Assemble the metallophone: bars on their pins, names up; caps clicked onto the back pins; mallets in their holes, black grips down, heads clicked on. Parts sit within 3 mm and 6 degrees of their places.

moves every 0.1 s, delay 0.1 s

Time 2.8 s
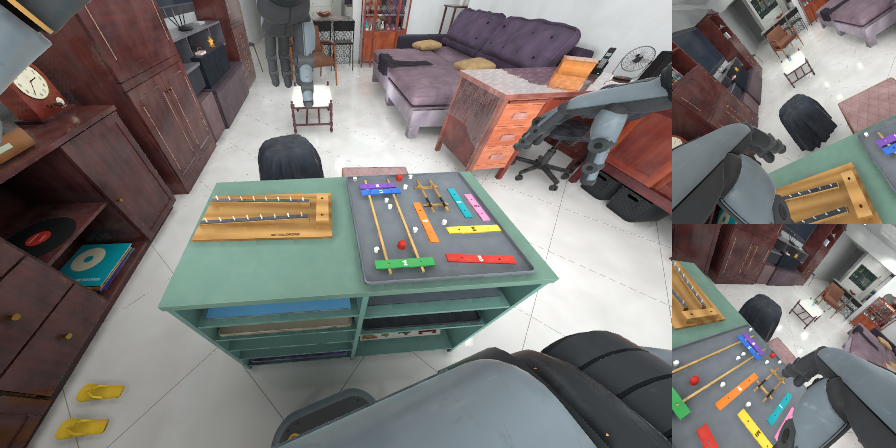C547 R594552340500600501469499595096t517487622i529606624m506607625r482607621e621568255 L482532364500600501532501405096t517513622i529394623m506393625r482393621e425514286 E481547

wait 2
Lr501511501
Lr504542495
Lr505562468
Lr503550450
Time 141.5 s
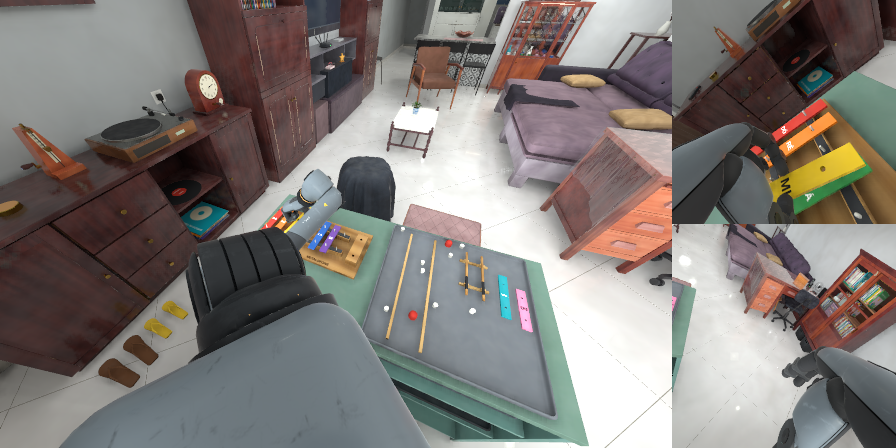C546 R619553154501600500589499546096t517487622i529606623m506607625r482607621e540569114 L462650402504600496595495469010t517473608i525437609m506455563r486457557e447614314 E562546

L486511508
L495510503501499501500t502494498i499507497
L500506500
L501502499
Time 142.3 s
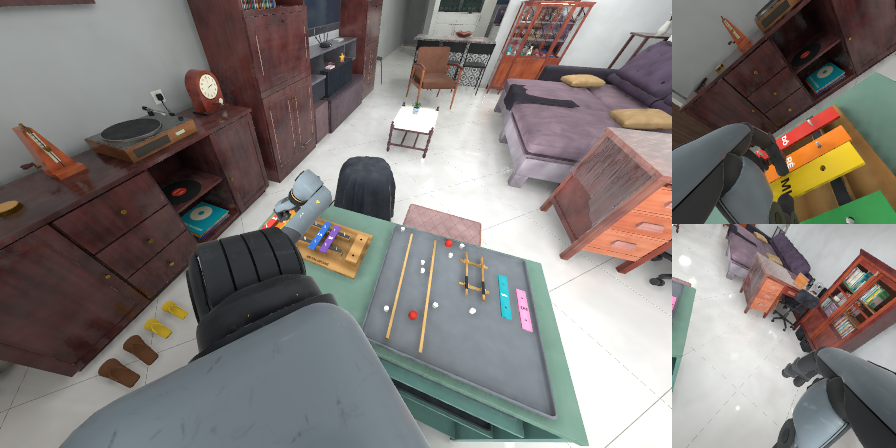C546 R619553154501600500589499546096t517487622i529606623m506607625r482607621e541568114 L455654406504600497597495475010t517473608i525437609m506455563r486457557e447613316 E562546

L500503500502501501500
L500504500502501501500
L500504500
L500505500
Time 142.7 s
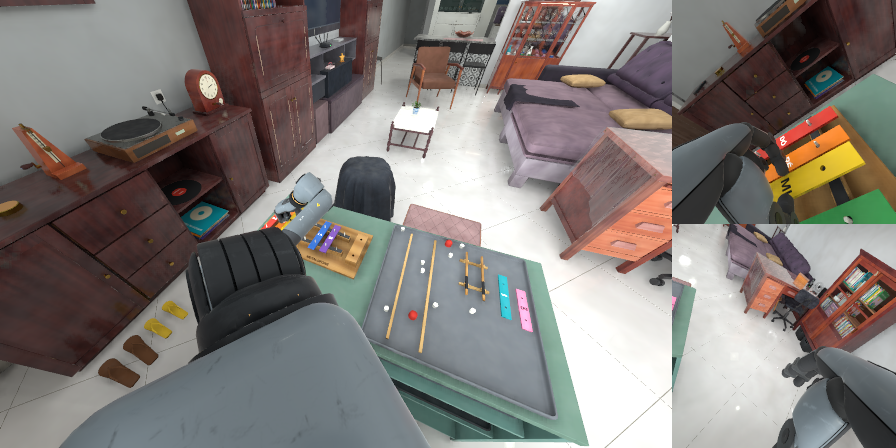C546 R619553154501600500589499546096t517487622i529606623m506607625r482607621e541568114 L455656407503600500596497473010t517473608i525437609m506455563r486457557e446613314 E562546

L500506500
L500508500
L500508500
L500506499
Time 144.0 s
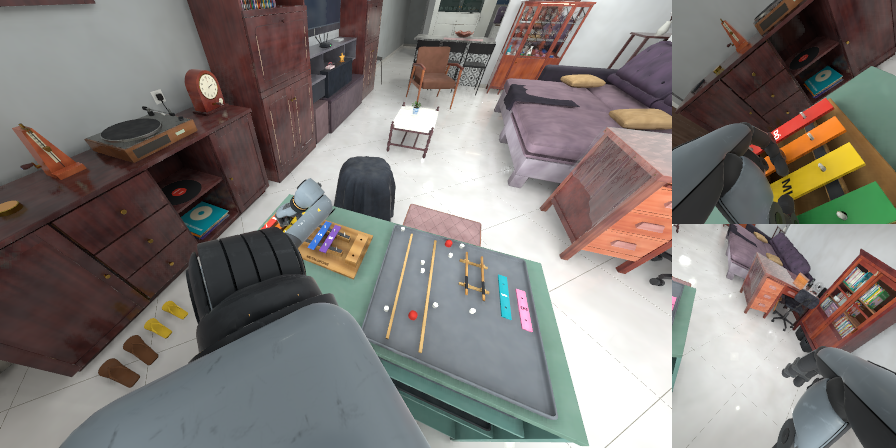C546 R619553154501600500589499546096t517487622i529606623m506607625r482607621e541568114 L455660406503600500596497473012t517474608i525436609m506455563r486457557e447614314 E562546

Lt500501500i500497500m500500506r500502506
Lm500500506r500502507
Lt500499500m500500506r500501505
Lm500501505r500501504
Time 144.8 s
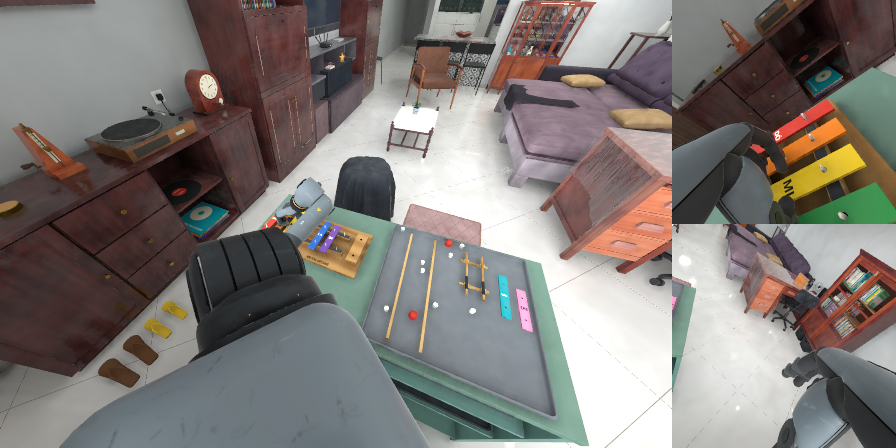C546 R619553154501600500589499546096t517487622i529606623m506607625r482607621e541568114 L455659406503600500596497473014t517475608i526433609m506457575r487460566e447614314 E562546

L499476500
L500473501e495495505
L501474501e495494506
L500480500
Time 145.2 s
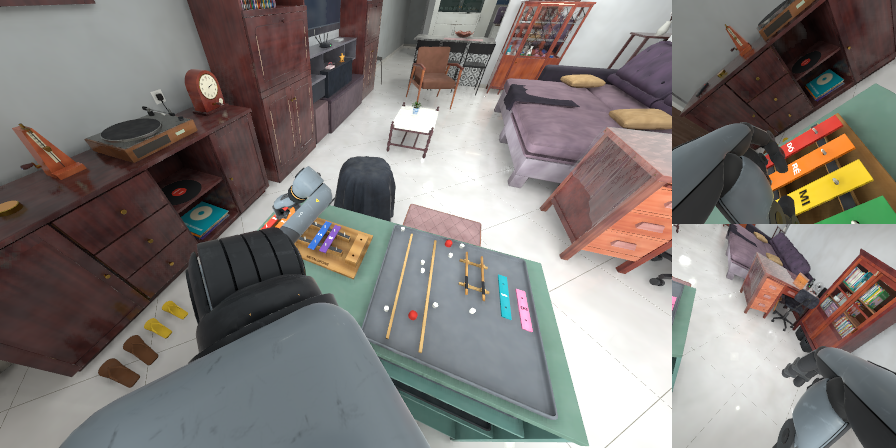C546 R619553154501600500589499546096t517487622i529606623m506607625r482607621e541568114 L455647407503600500596497473014t517475608i526433609m506456575r487460566e445612316 E562546

L500487500
L500494500
hold
hold
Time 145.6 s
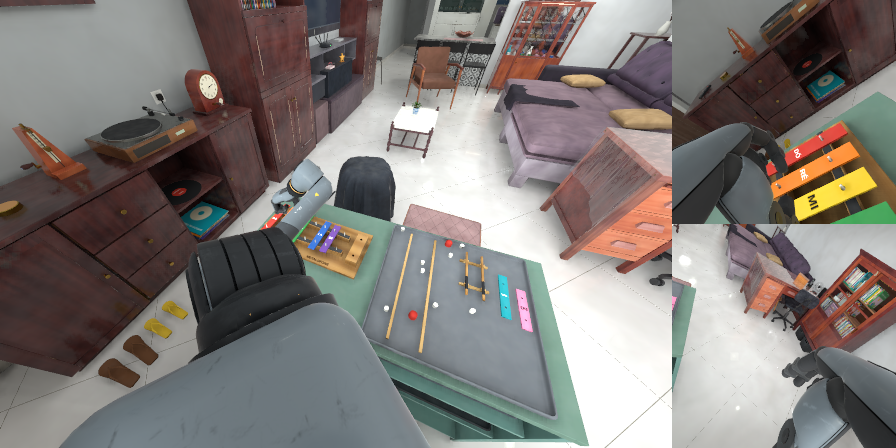C546 R619553154501600500589499546096t517487622i529606623m506607625r482607621e540568114 L455644406503600500596497473014t517475608i526433609m506456575r487460566e445611316 E562546

B500500499
B500500491
B500500475
R500500499 L501500500 B500500456
L502500500 B500500442
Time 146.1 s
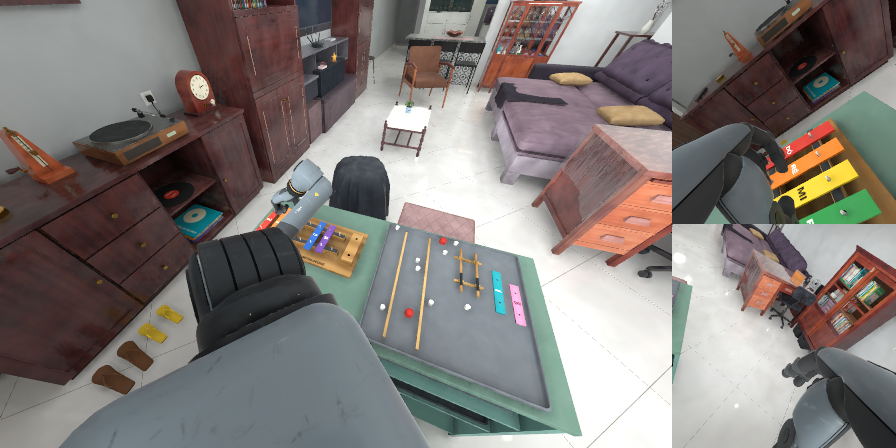C546 R619553154501600500589499546096t517487622i529606623m506607625r482607621e541568114 L455644406503600500596497473014t517475608i526433609m506456575r487460566e445611316 E562546

R499500497 L502499499 B500500435
R499500498 L501499500500501501500 B500500434
L500500500 B500500436
L499501500500500500500 B500500444
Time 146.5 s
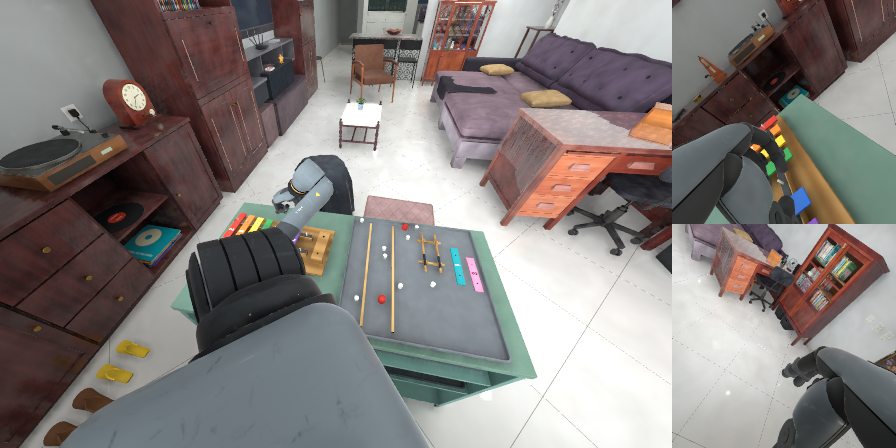C546 R619553154501600500589499546096t517487622i529606623m506607625r482607621e543569116 L456644407502600500596498472014t517475608i526433609m506456575r487460566e443611316 E562546

R500500501 B500500457
B500500474
L499500500 B500500491
R501500502 L498500500
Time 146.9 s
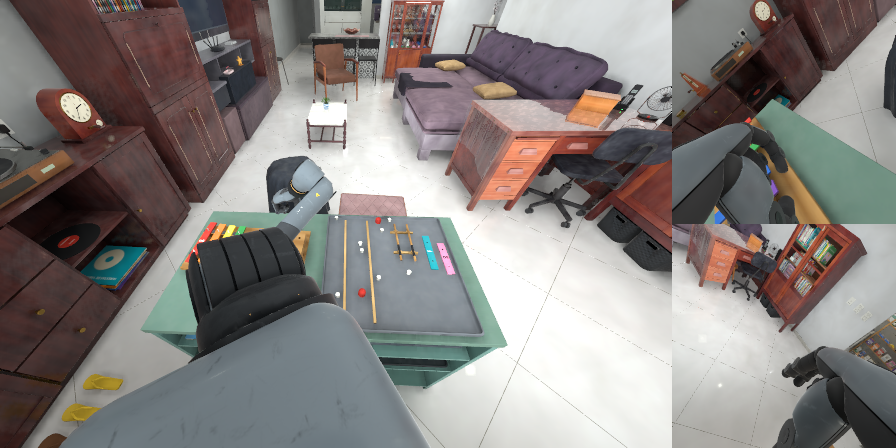C546 R619553154501600500589499546096t517487622i529606623m506607625r482607621e540569115 L455644407502600500596498473014t517475608i526433609m506456575r487460566e445611317 E562546

hold
hold
hold
hold
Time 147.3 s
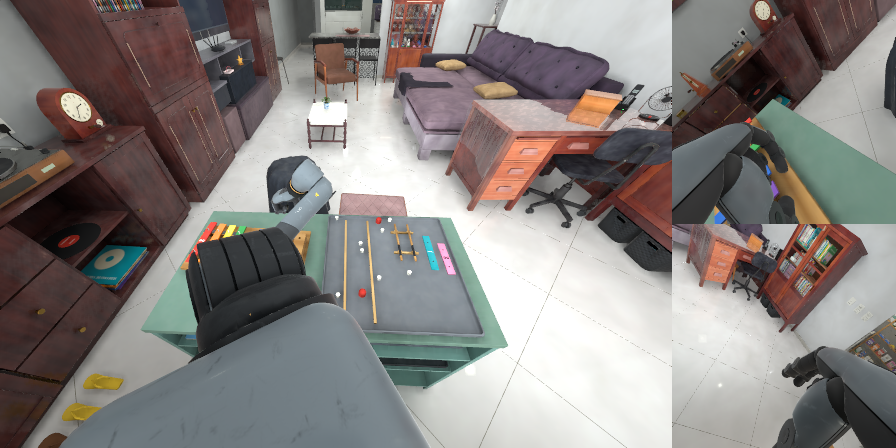C546 R619553154501600500589499546096t517487622i529606623m506607625r482607621e541569114 L455644406502600500596498473014t517475608i526433609m506456575r487460566e445611316 E562546

hold
hold
L506501499500504500500t500497500i500504500
L514501497500509500500t500495500i499506500
L523502495500514500500
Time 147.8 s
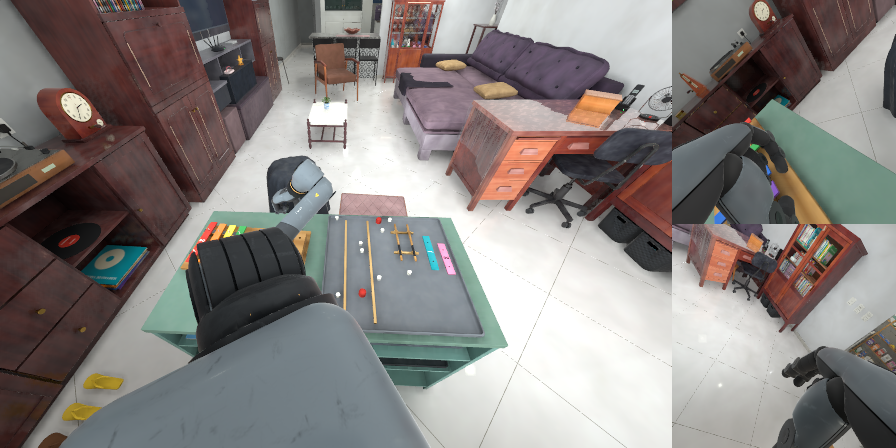C546 R619553154501600500589499546096t517487622i529606623m506607625r482607621e541569114 L457644406502600500595498469011t517473608i526435609m506456575r487460566e444612315 E562546

L531502494500518500500i499506499
L540504493500523500500i499506499
L547505492500528499500t500498500i499505500e493499494
L550505491500531499500t500498499i500505500
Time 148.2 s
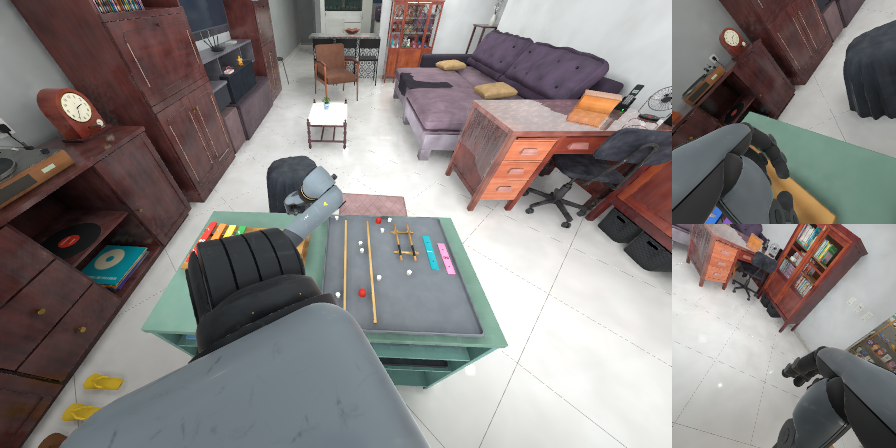C546 R619553154501600500589499546096t517487622i529606623m506607625r482607621e541569114 L469645404502600499584498446004t517470608i525442609m506456575r487460566e444612313 E562546

L551505490500532499500t500496499i500505500
L553505490500532499500t500496500i500505500
L553505490500531499500t500496500
L553504491500531499500t500496500i500502500e499495509
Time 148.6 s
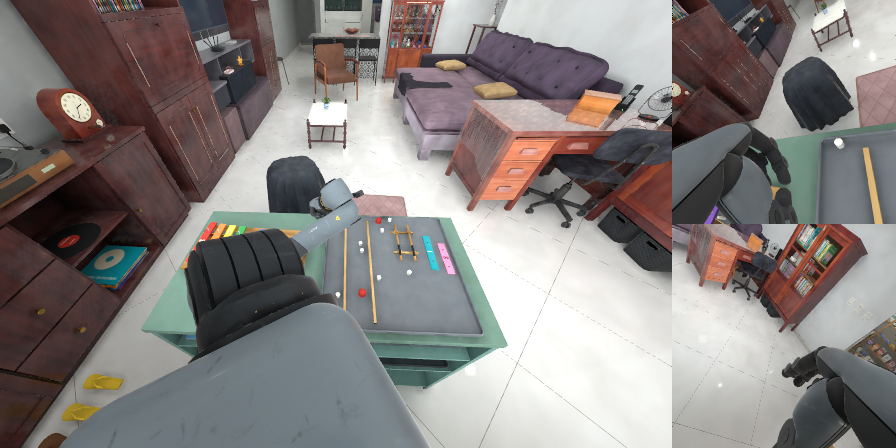C546 R619553154501600500589499546096t517487622i529606623m506607625r482607621e541569114 L495648399501600498544498410000t517465608i524448609m506456575r487460566e442611313 E562546

R500500501 L552505491500532499500t500496500e500493512
L553505491500532499500t500496500e503494513
L553504491500532499500t500495500
L553504491500532499500t500499499i500502499
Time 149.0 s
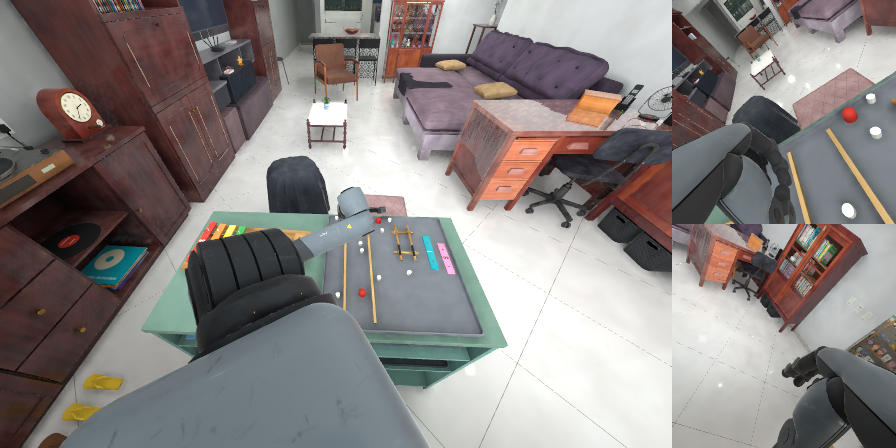C546 R619553154501600500589499546096t517487622i529606623m506607625r482607621e541569114 L518650394500600498498498400000t517461608i524449609m506456575r487460566e443609319 E562546

R500500499 L554504490500532499500t501498498i500503498m500500498r500499498
L554505490501532499500m500500497r500500497
L553505491501532498500m500500497r500500497
L553504492500532498500t500498499m500500497r500500497
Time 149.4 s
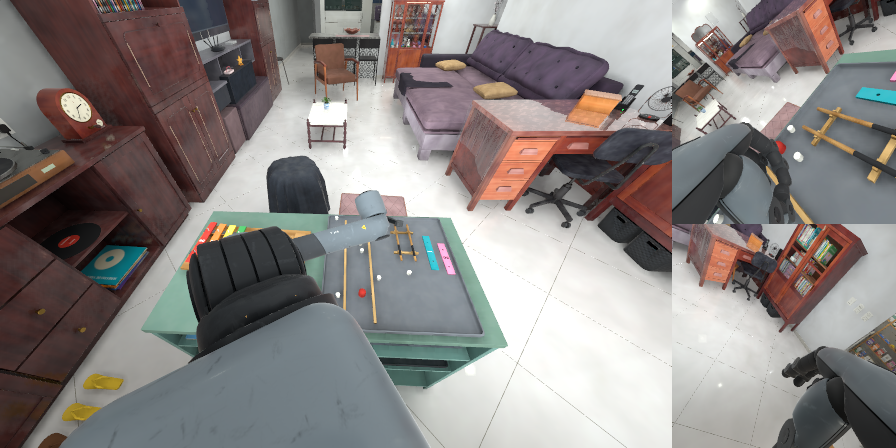C546 R619553154501600500589499546096t517487622i529606623m506607625r482607621e540569114 L538652390499600499457498410000t517461607i524450609m506456573r487460564e448607325 E562546

L553504492500532499500m500500497r500499498
L554504491500532499500
L553504491500532498500
L550504492500530498500
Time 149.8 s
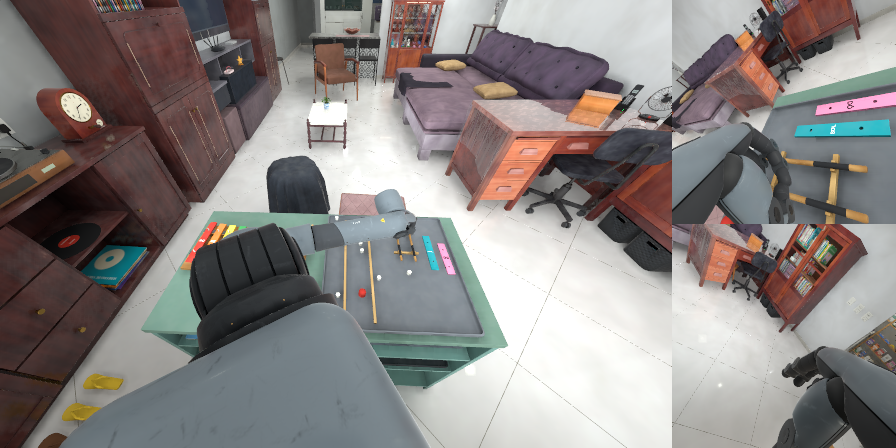C546 R619553154501600500589499546096t517487622i529606623m506607625r482607621e540569114 L562654385499600499420498441000t517461607i524450609m506456569r487459562e460604334 E562546

L547505493500528499500
L537509494500522499500
L526514496500515499500
L514514498500508499500
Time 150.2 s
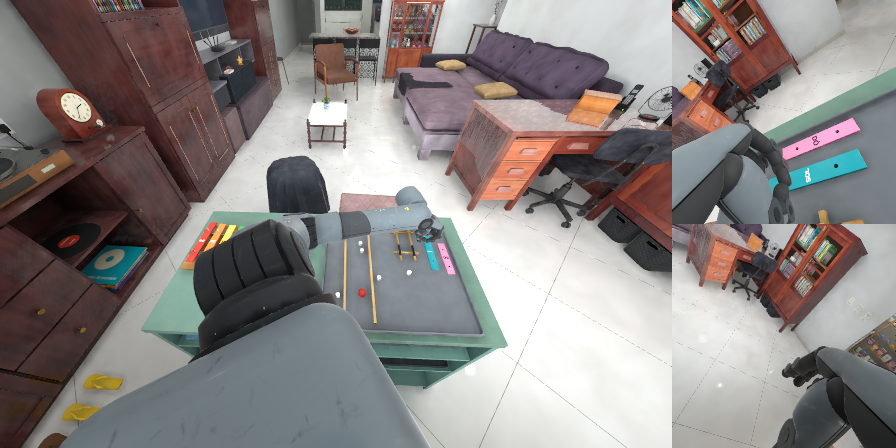C546 R619553154501600500589499546096t517487622i529606623m506607625r482607621e540569114 L581657381499600500403499478000t517461607i524450609m506456569r487459562e477600341 E562546

R500500501 L504511500
L499507501t501499499
hold
L500500500
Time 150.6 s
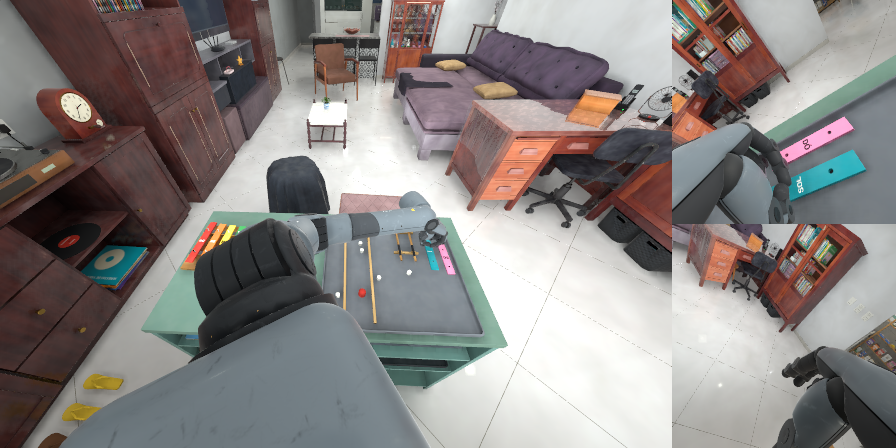C546 R619553154501600500589499546096t517487622i529606623m506607625r482607621e541569114 L585663381500600500401500485000t517461607i524450609m506456569r487459562e482600340 E562546

R500499499 L501499499i500501499
L501500499500501500500
L500500500
hold
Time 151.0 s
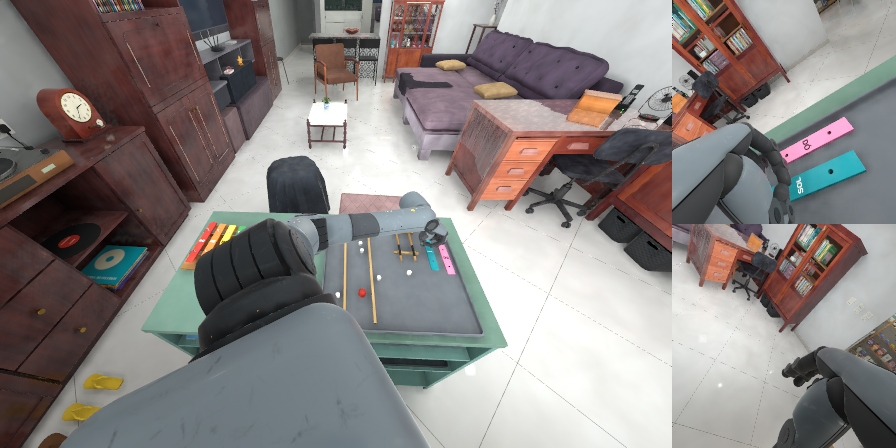C546 R619553154501600500589499546096t517487622i529606623m506607625r482607621e541568114 L585663381500600500401500485000t517461607i524450608m506456569r487459562e482600340 E562546

hold
hold
L502505499
L504511498
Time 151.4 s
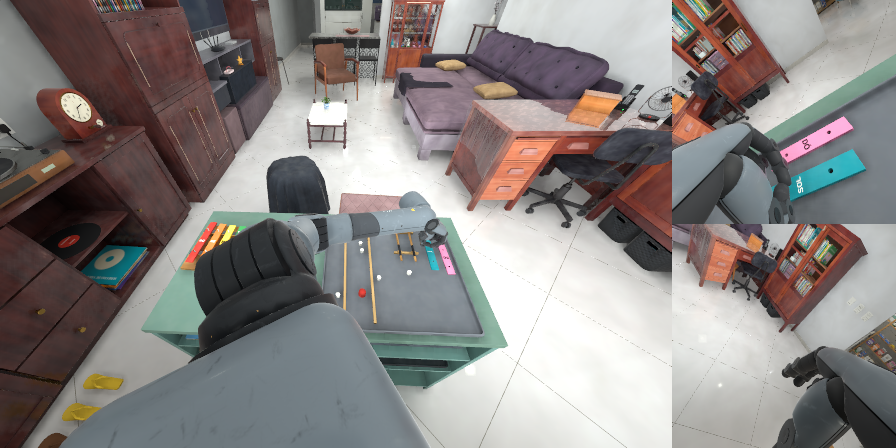C546 R619553154501600500589499546096t517487622i529606623m506607625r482607621e541568114 L585663381500600500401500485000t517461607i524450608m506456569r487459562e482600340 E562546

L503512497
L502510499i500502499
L501509500
R499500500 L500508500
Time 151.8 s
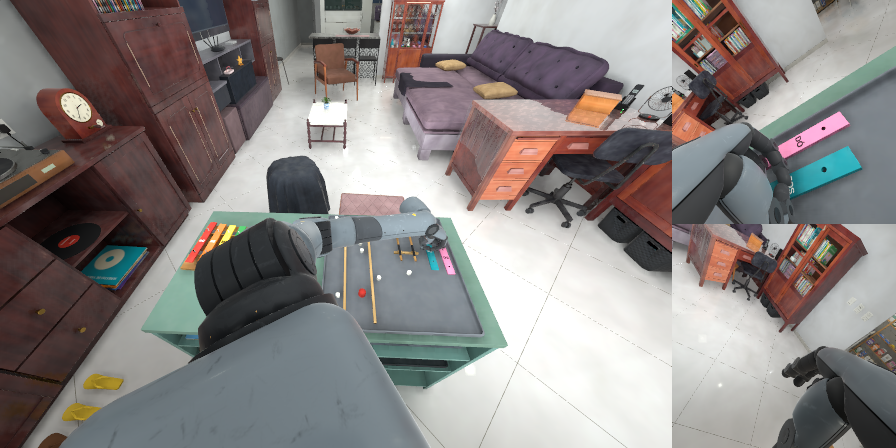C546 R619553154501600500589499546096t517487622i529606623m506607625r482607621e541568114 L586668380500600500401500485000t517461607i524450608m506456569r487459562e484602339 E562546

L500505503
L499504506t501495499i500504499
L500504508t501494498i500505497m500499498r500499498
L500504509i500506497m500500497r500500497
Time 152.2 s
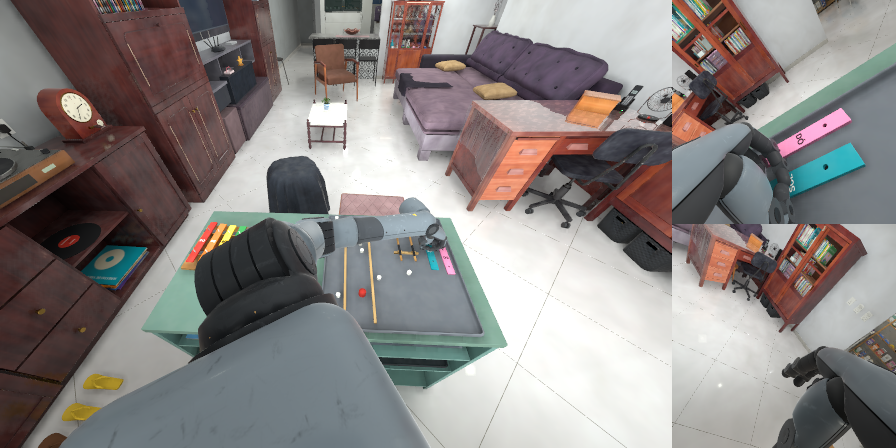C546 R619553154501600500589499546096t517487622i529606623m506607625r482607621e541569115 L587669382500600500401500486000t517461606i524451608m506456569r487459561e486602339 E562546

L500503510m500500497r500500497
L500502509m500500497r500499497
L499499505
L499496502m500499498
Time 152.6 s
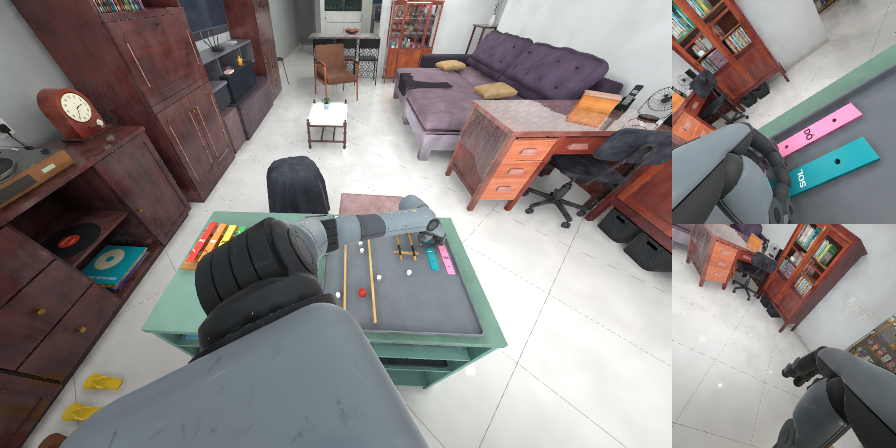C546 R619553154501600500589499546096t517487622i529606623m506607625r482607621e541569114 L587668385500600500401500485000t517461606i524451608m506456565r487458557e488601339 E562546

L500496501i499504497
hold
hold
hold
L500498501
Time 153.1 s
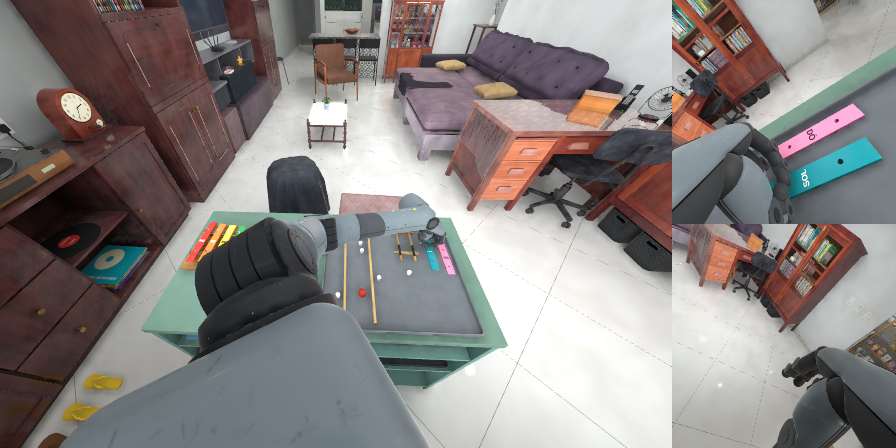C546 R619553154501600500589499546096t517487622i529606623m506607625r482607621e541569114 L586667385500600500401500485000t517460607i524451608m506455564r486457557e487600340 E562546

L499496501t501500500i500498500m500501502r500501502
L499494501t500510502i501487501m500500506r500502506
L498494501t501515500i502480501m500501510r500502508
L499493501t500515501i502483501m500501508r500502507
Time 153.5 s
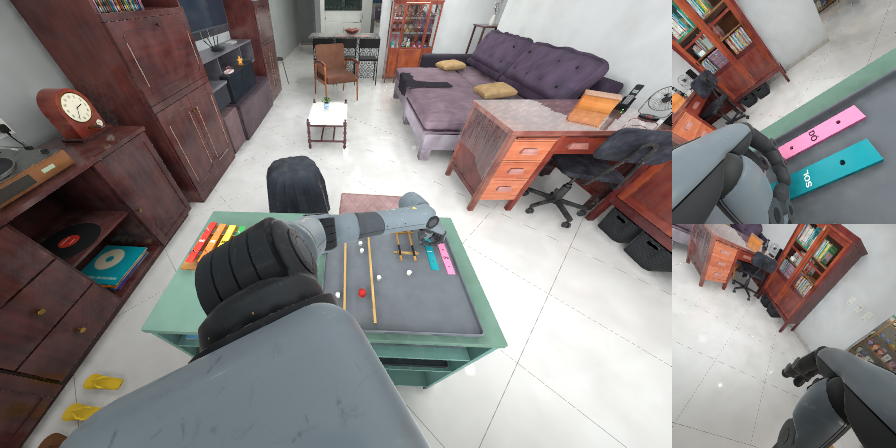C546 R619553154501600500589499546096t517487622i529606623m506607625r482607621e541569114 L586666386500600500401500485000t517466608i525443608m506456568r487459561e486600340 E562546

L499494501m500500505r500500504
L499494502t500504500
L498495501
L499495501
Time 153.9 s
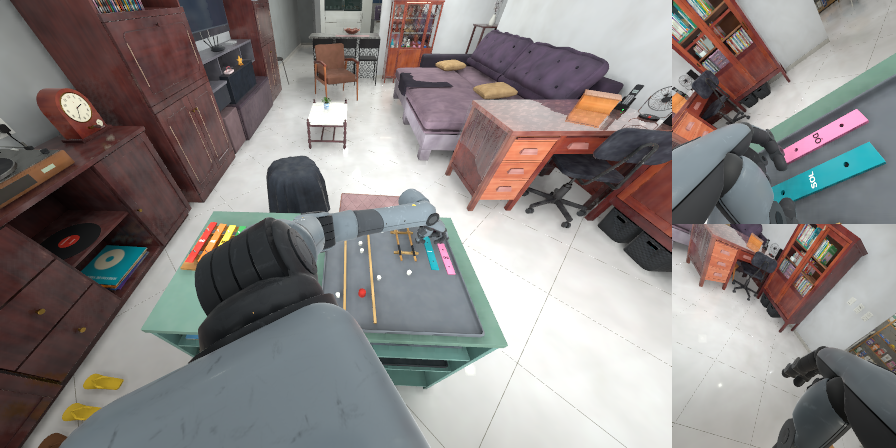C546 R619553154501600500589499546096t517487622i529606623m506607625r482607621e540569114 L586663386500600500401500485018t517477608i526430609m506456575r487460566e485599341 E562546

L499497500
L500498500
hold
hold
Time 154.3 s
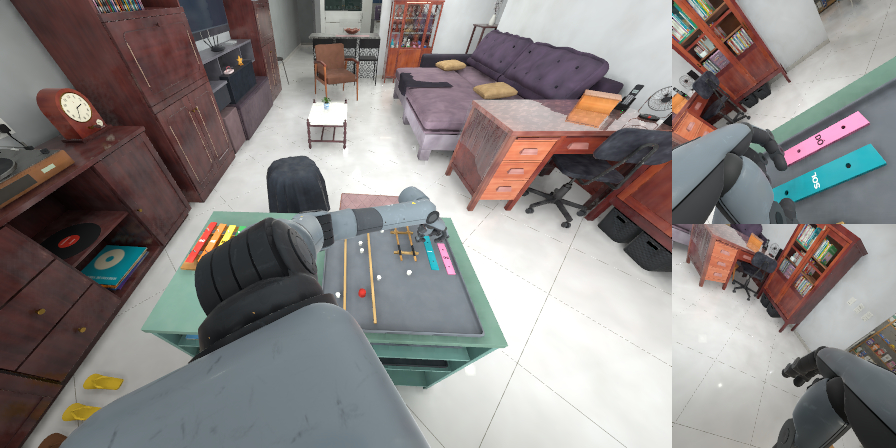C546 R619553154501600500589499546096t517487622i529606623m506607625r482607621e540569114 L585662386500600500401500485018t517477607i526430609m506456575r487460566e485599341 E562546

hold
hold
L499500501
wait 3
L501504496t500499500i500502499
L503509492t500497500i500504499m500500499r500500499
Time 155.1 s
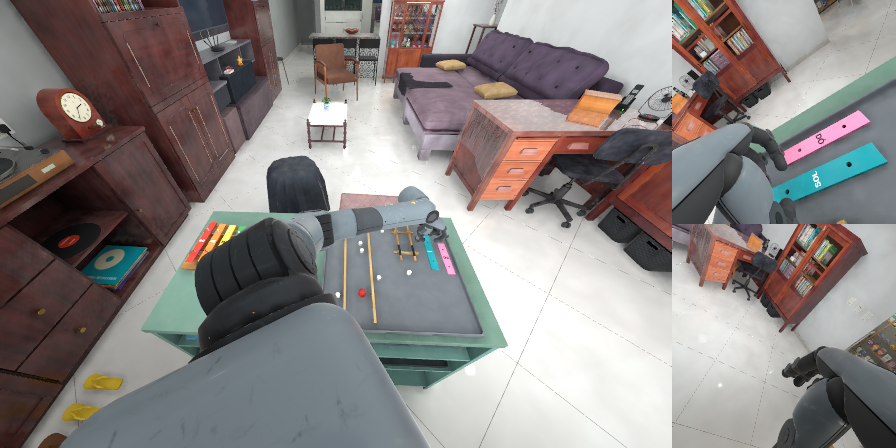C546 R619553154501600500589499546096t517487622i529606623m506607625r482607621e540569114 L585662387500600500401500485018t517477607i526430609m506456575r487460566e485599341 E562546

L504513491t500499500i500501500m500501500r500500501
L503515493t500497499i500502499m500500499r500500499
L502513496t500500501i500499500m500500501r500500501
R500500500 L501510498t500501501
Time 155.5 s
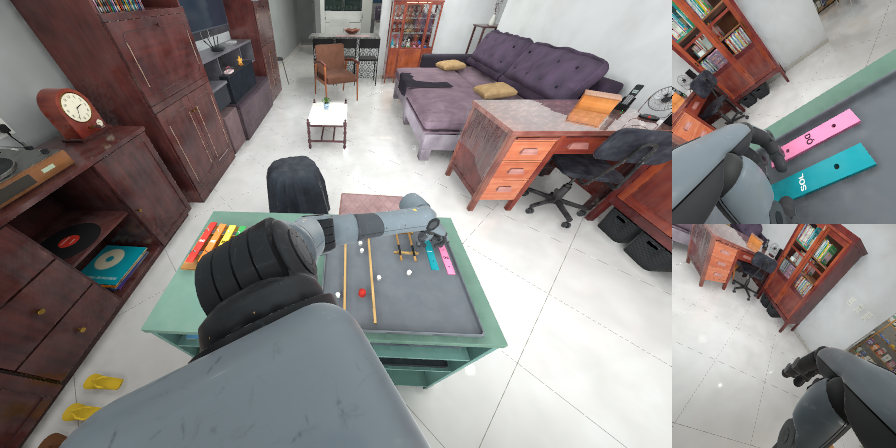C546 R619553154501600500589499546096t517487622i529606623m506607625r482607621e540569114 L586667383500600500401500485015t518475607i526432608m506456574r487460566e486601340 E562546

L500506500i500499501
Lt500501500
Li500499501
hold
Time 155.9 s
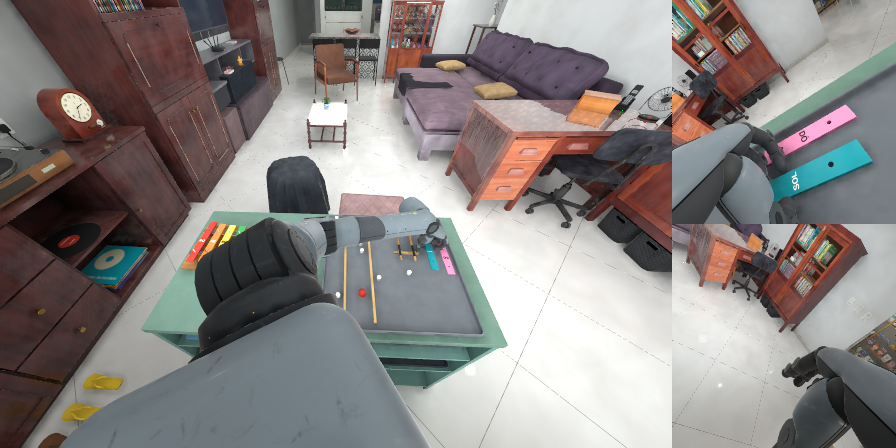C546 R619553154501600500589499546096t517487622i529606623m506607625r482607621e541569115 L587669383501600500401500485015t517476608i526432609m506456575r487460567e487601339 E562546

Lt500497500i500502501
Lt500495500i500504501
Li500505500
Lt500501500i500506500
Li500503500
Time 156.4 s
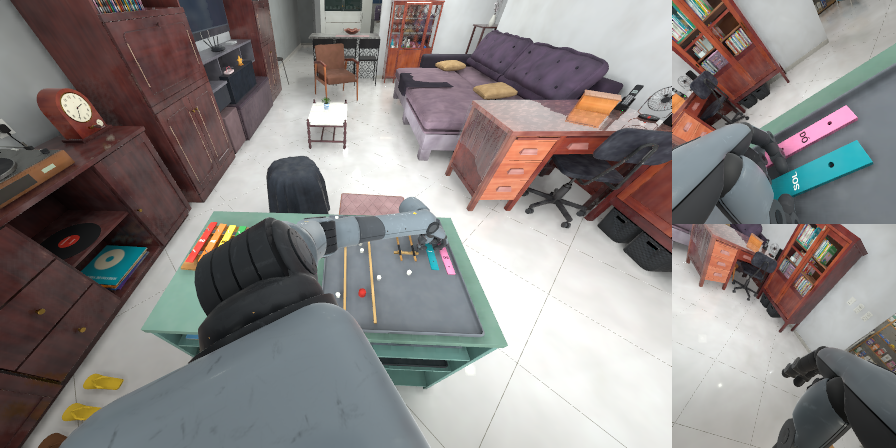C546 R619553154501600500589499546096t517487622i529606623m506607625r482607621e541569115 L587669383501600500401501485010t517472608i526435610m506456575r487460567e487601339 E562546

Lt500499499i500502499m500500499r500500499
Lt500497499i500503498m500500497r500500497
Lt500495499i499504498
L498502501m500500497r500500497
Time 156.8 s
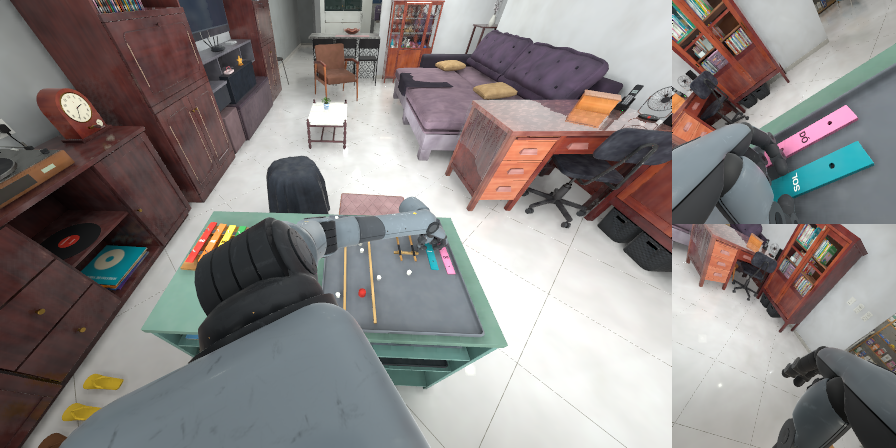C546 R619553154501600500589499546096t517487622i529606623m506607625r482607621e541569114 L587669383501600500401501485011t517473607i525436609m506456574r487460566e487601339 E562546

Lm500500497r500500497
Lm500500497
Lr500499498
hold
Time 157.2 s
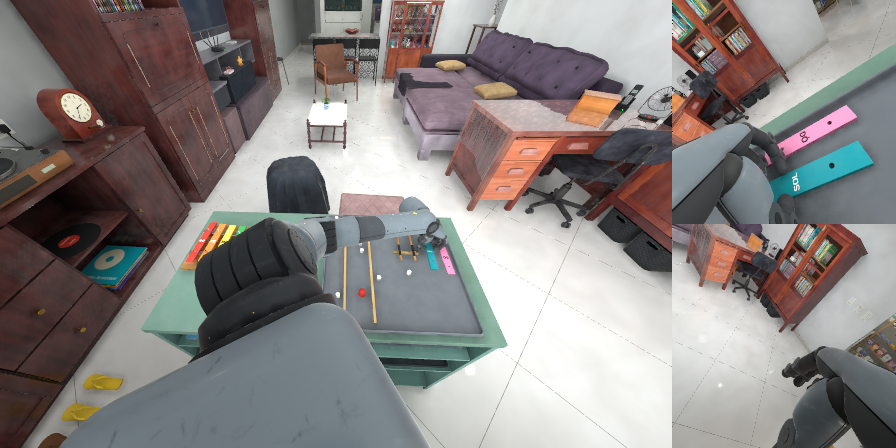C546 R619553154501600500589499546096t517487622i529606623m506607625r482607621e541569115 L587669383500600500401500485010t517473608i525436609m506456569r487460562e487601339 E562546

L498499501
L498496502
R500500501 L500493504
L501491506t501495498i500506498m500500499
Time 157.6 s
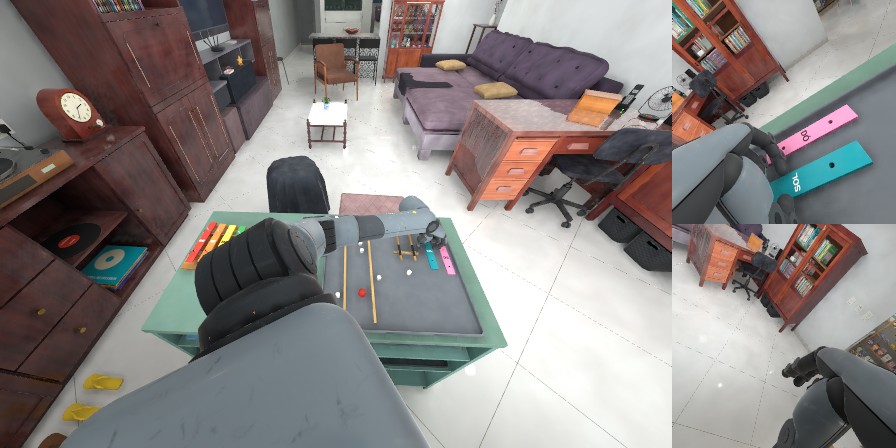C546 R619553154501600500589499546096t517487622i529606623m506607625r482607621e541569114 L586668384500600500401500485010t517473608i525437609m506456569r487459561e487601339 E562546

L501491507
R500500499 L501492506t501493497i499507497m500500498r500500498
L501495504
Lt501492497i499508496m500500497r500499498
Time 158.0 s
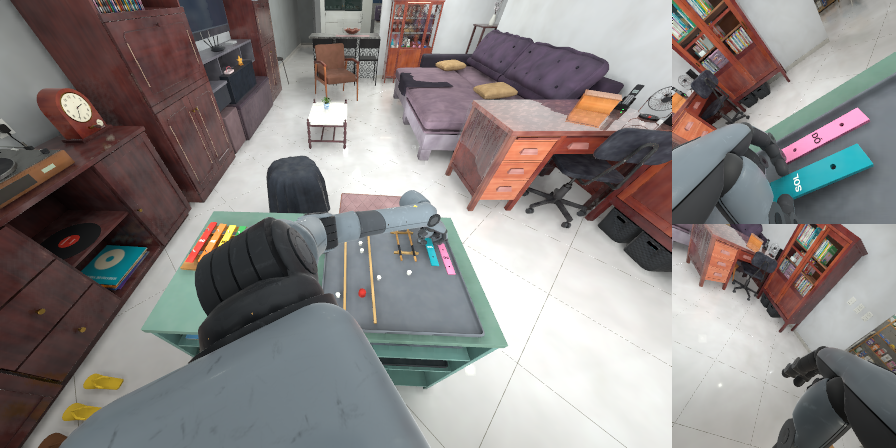C546 R619553154501600500589499546096t517487622i529606623m506607625r482607621e540569114 L587665386500600500401500485010t517473608i525437609m506456567r487459560e487599340 E562546

hold
Lt501491497i499509496m500499498r500499498
L500501500
L500504500
L500508500
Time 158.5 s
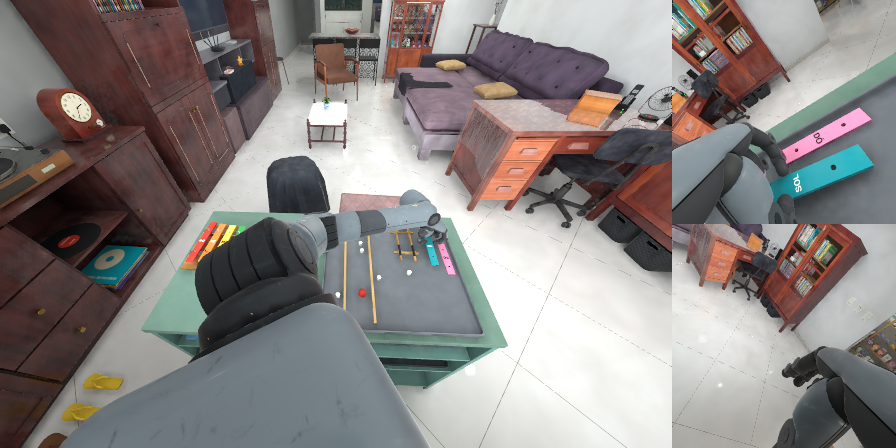C546 R619553154501600500589499546096t517487622i529606623m506607625r482607621e540569114 L587665386500600500401500485010t517473608i525437610m506455565r486457557e488599340 E562546

L500509500
L500508500
L499506500
L500504500
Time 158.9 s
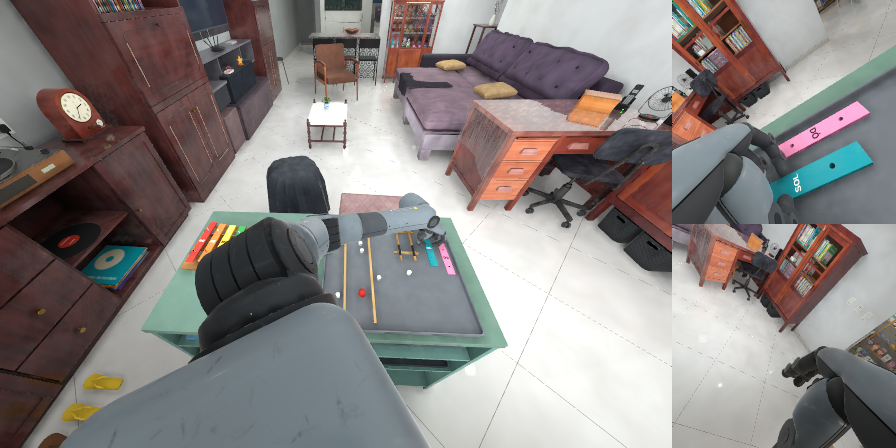C546 R619553154501600500589499546096t517487622i529606623m506607625r482607621e540569114 L587669386500600500401500485010t516473608i525437610m506455564r486457557e489600339 E562546

L499504500
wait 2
Lt501495498i499504498m500500499
Lt500499500i500501500m500501500
Lt500501500i500499500m500500501
Lt500502500i500498500m500500501
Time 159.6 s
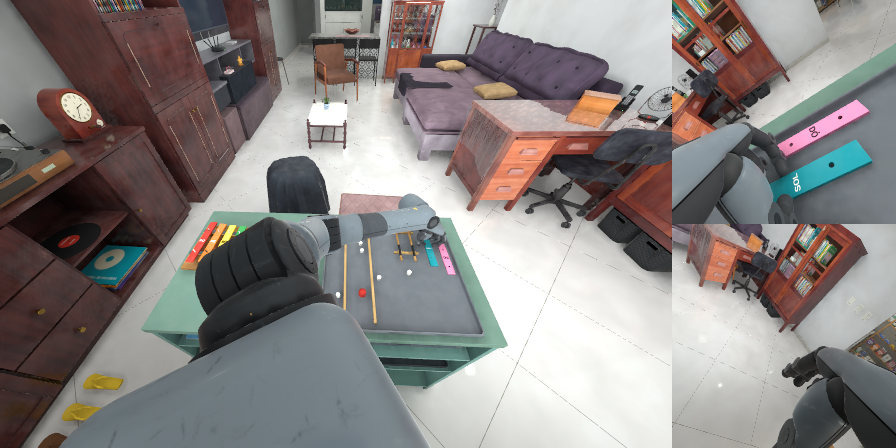C546 R619553154501600500589499546096t517487622i529606623m506607625r482607621e541569115 L587669387500600500401500485010t516473608i525437610m506455564r486457557e489600340 E562546

Lt500503500i500497500
Lt500504500i500497500
Lt501505500i501493500m500501503r500501503
Lt501502500i501492500m500500506r500501505
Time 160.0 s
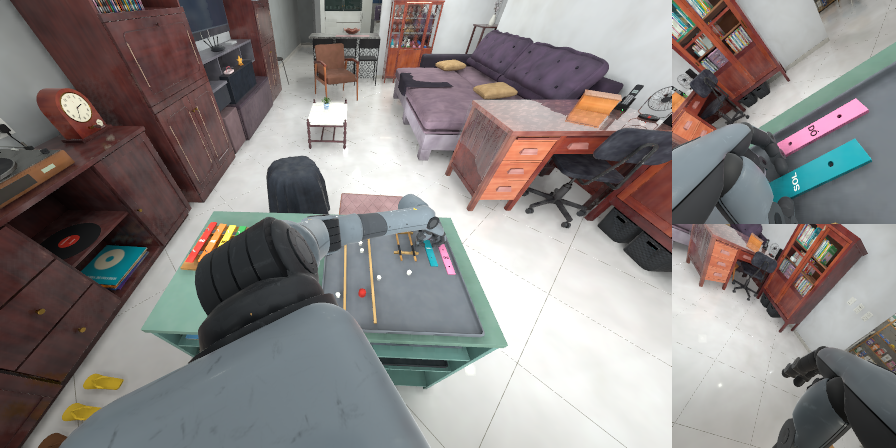C546 R619553154501600500589499546096t517487622i529606623m506607625r482607621e541569114 L587669387500600500401500485015t516477608i526435609m506455565r486457557e489600339 E562546

Lt501500500m500501507r500501505
Lt500498500i500496500m500500506r500501505
Lt500499500i500499500m500500504r500501505
Lt501497499i500503499m500500501r500501503
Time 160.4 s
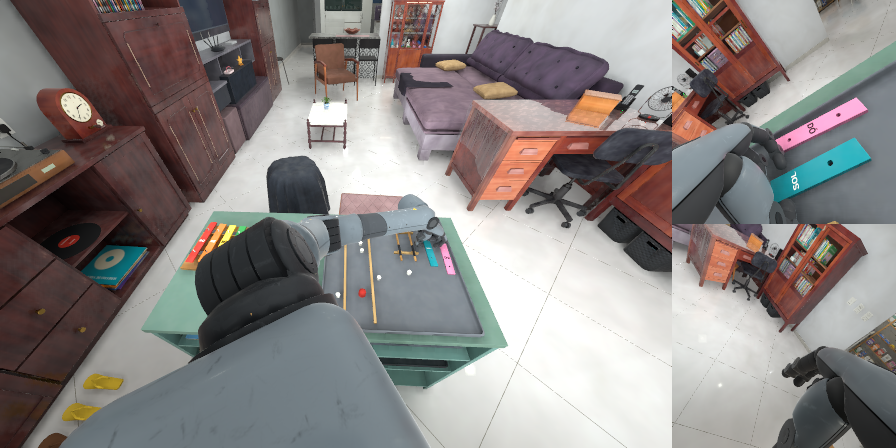C546 R619553154501600500589499546096t517487622i529606623m506607625r482607621e541569114 L587669387500600500401500485019t517478608i526428609m506456572r487459563e489600339 E562546

L501501498t501495499i500506499m500500497r500500498
L500500495t501494498i500507498
L499499493t500496499i500504499m500500497r500500497
L499500494t499504501i500497501m500500504r500500503
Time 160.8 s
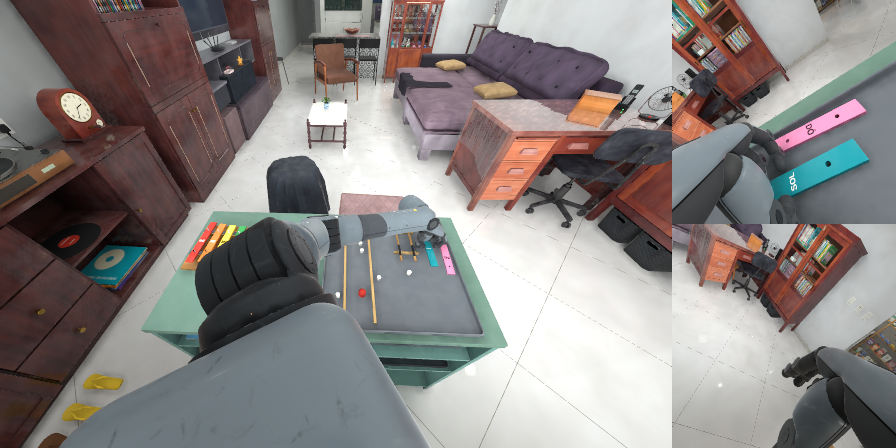C546 R619553154501600500589499546096t517487622i529606623m506607625r482607621e540569114 L587670385500600500401500485011t518473606i526434607m506456571r487459563e488601339 E562546

L500501495t499506502i500496502m500500504
Li500496502
Lr500500501
R500500501 L499501500
